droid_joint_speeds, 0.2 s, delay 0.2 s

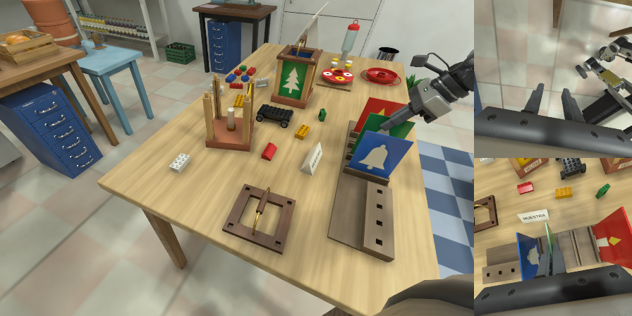R joints 111 88 -118 68 -57 73 -69, 412 -557 930, 33 38 -86, 69 -72 -4, 2. L joints 108 77 -96 114 -82 98 -14, 370 351 1002, 0 0 -100, -78 -63 0, 36. Torso joints 387. Base. Head -20 45. Camera 117 -28 1263, 67 -24 -71, -34 -94 0

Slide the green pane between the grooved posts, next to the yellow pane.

[0.12, -0.20, 0.22, 0.29, -0.13, 0.12, 0.49, 1.00, 0.00, 0.00, 0.00, 0.00, 0.00, 0.00, 0.00, 0.68, 0.000, 0.000, 0.000, 0.00, 0.00, 0.00]
